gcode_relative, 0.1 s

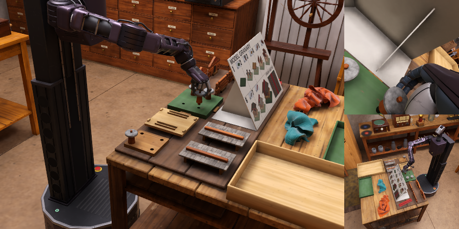R 557 50 108, 0 1 -100, 100 -9 0, 40, tips 13 13 105, 20 65 105, 5 65 105, -8 36 47, -18 35 43. Base. Camera 977 -1270 778, -33 81 -49, 92 39 3

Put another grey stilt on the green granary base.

G91 G1 X0.1 Y-0.4 Z-4.2 A0.1 B-0.1 C0.0 S24.2
